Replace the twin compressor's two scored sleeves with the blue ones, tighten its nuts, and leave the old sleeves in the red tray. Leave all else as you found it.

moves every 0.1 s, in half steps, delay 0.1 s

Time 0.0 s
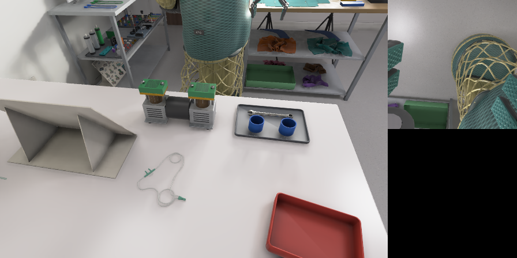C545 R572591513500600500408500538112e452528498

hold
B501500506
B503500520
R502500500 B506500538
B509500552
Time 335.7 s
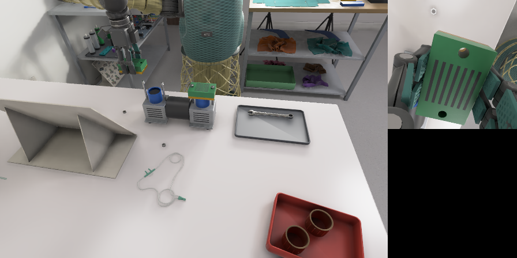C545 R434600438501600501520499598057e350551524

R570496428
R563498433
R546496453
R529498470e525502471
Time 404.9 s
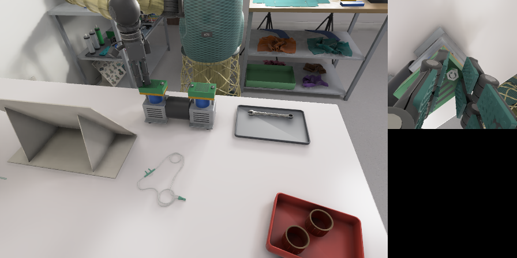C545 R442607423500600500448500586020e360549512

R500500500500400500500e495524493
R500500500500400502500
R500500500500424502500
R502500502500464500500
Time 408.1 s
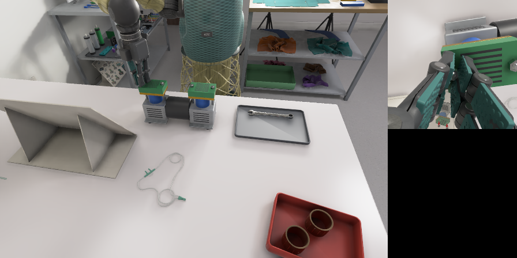C545 R442607423501600500567500426008e370526517

R500498500500606500500
R500498500500606500500
R500498500500604500500
R500498500500604502500e529460507
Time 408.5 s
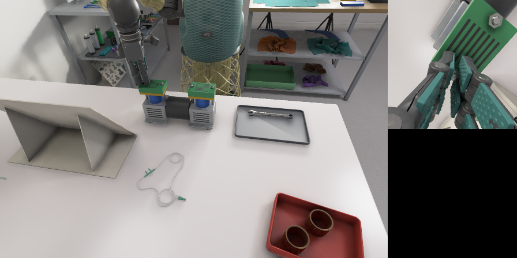C545 R442607423501600500493500400008e375518519

R500498500500604500500
R500498500500574500500
R500498500500532500500
hold
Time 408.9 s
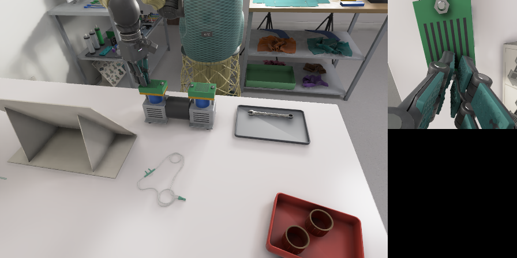C545 R442607423500600500436500423008e380512520

hold
R500498500498500502512
hold
R502500500500500500500
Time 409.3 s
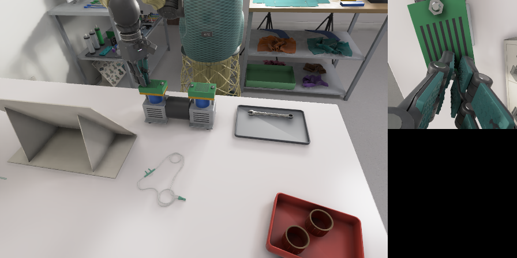C545 R442607423500600500435500424020e380512520

hold
R502500500500486500500
R502500500500448500500
R500500500500416500500
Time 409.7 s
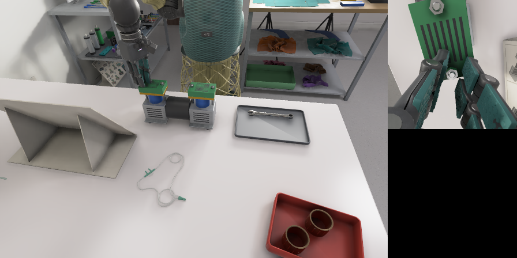C545 R442607423500600500443500418020e379514520

R498500500500402500500
R500500500500400500500
R502500500500400502500
R502502500500400502500e475540492
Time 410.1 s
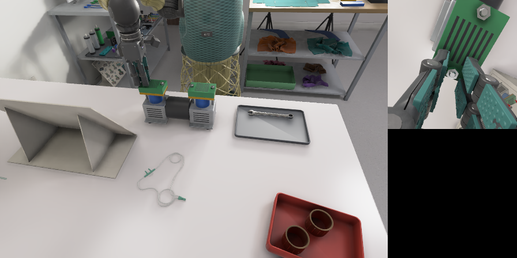C545 R442607423500600500513500401020e373522518

R502500500500400500500
R500502500500400500500
R500502500500402500500
R500502500500400500500
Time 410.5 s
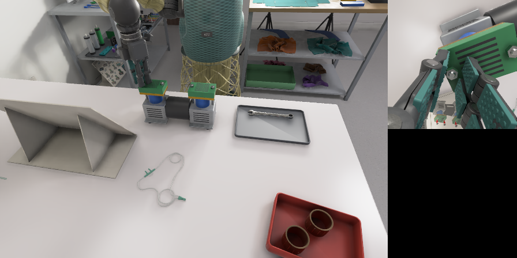C545 R442607423500600500578500437020e368530516

R500502500500400500500
R500502500500400500500
R500500500500402500500e485532494
R500500500500400502500
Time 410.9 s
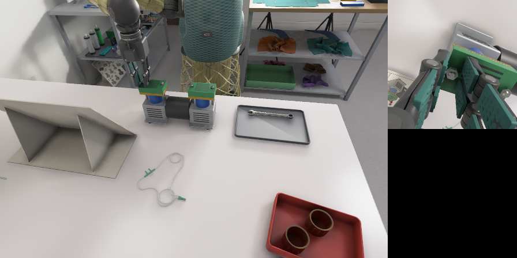C545 R442607423500600500600500508020e365537515

R502502500500400500500
R502502500500400500500
R500502500500400500500
R500502500500402500500
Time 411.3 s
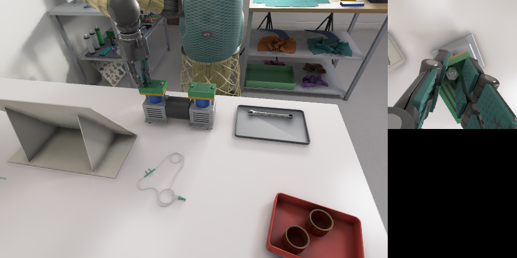C545 R442607423500600500566500575020e363542514

R500502500500402500500e489528494
R500502500500400500500
R500502500500400500500
R502502500498412500500
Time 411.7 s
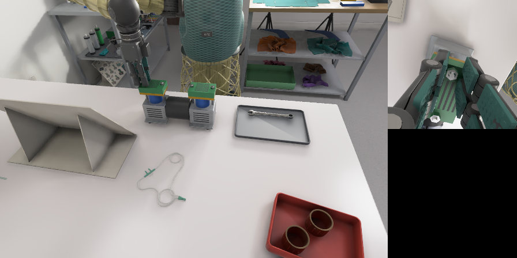C545 R442607423500600500497500600020e361547512

R504502501500450500500
hold
hold
R500502500500500500490
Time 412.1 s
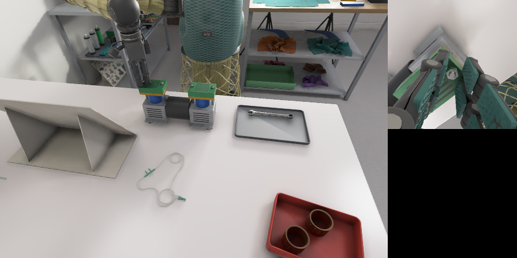C545 R442607423500600500466500594020e361548512

R500502500500500500490
R500502500500502500480
hold
hold
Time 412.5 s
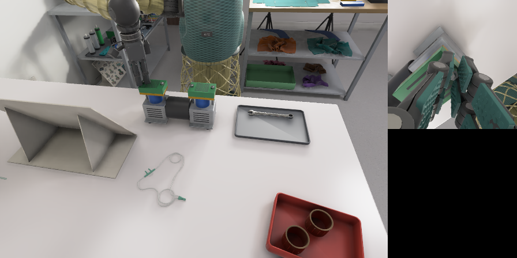C545 R442607423500600500466500594008e360548512

R500500500500532500500
R500500500500574500500
R502500500500596500500e506484503
R502500500500600500500
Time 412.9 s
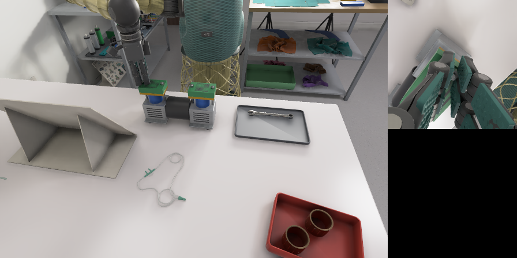C545 R442607423500600500501500600008e361546513

R500500500500602500500
R500500500500602500500
R500500500500602500500
R500500500500602500500e507480507
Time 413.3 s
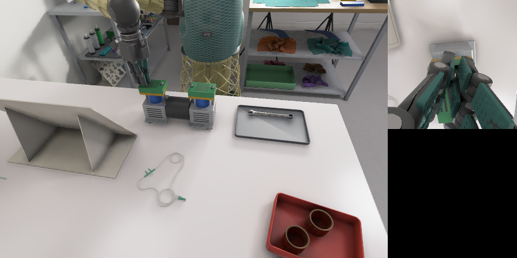C545 R442607423500600501571500571008e363540514

R500500500500602500500
R500500500500604500500
R500500500500604500500
R500500500500606500500
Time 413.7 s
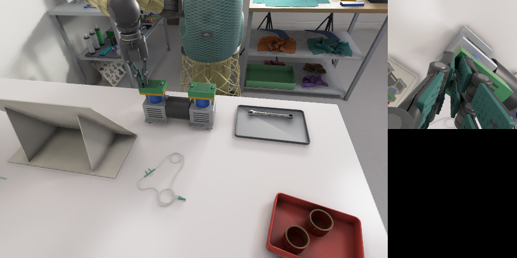C545 R442607423500600500600500500008e366534515

R500500500500606500500
R500500500500608500500e515470506
R500500500500608500500
R500500500500606500500
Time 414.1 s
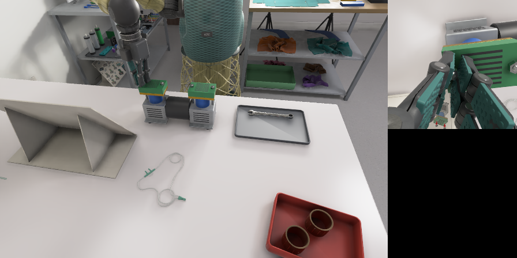C545 R442607423500600500569500428008e369527517

R500500500500606500500
R500500500500608500500e523464508
R500500500500590502500
R500500500500548500500
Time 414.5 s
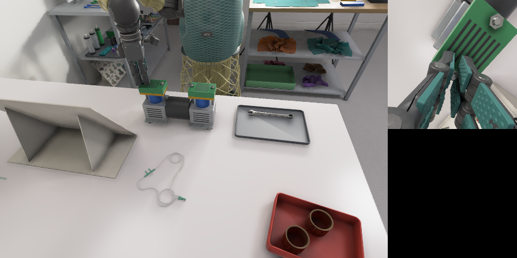C545 R442607423500600500496500400008e374520518

hold
hold
R500500500500500500514
hold
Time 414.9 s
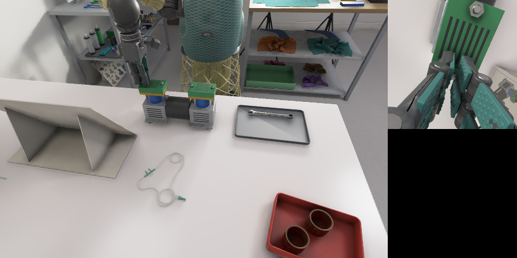C545 R442607423500600500484500401008e375519519

hold
hold
hold
R502494500
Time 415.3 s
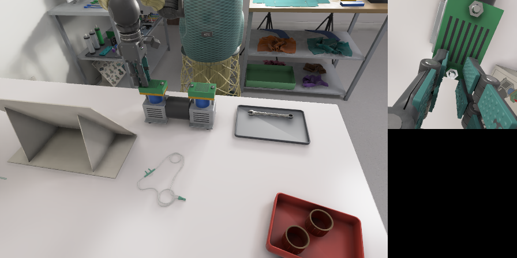C545 R442607423500600500483500401022e375519519

R504482501500498500528
R527470498498484500500
R555466496498466502500
R586476493500446502500
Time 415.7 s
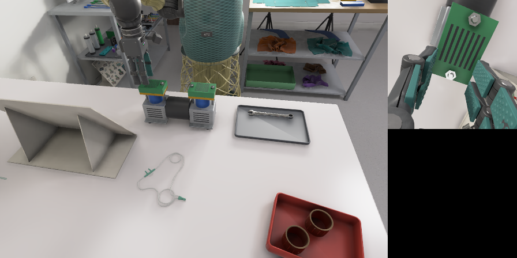C545 R448602423500600499496499400050e378517517

R609492491500432500500
R617500490500426500500e552516439
R619500490500426500500e556518438
R619500490500426500500e562518439
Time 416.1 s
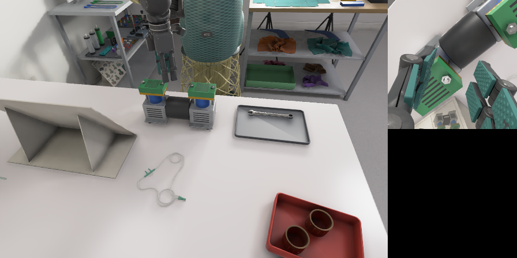C545 R472601421500600500548500413050e389519505

R619500490500426500500e566518441
R621502491500426500500e570522440
R619500490500426500500
R619500490498426498500
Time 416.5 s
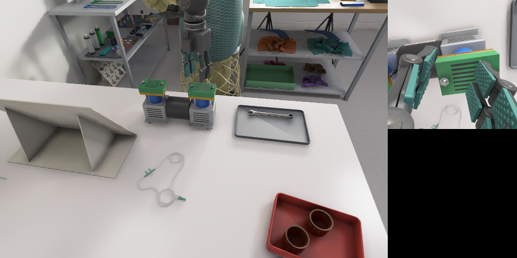C545 R499601418499600500588501452050e405524492

R619500492498426498500
R617510492500426500500
R613522491500426500500
R609538491500426500500
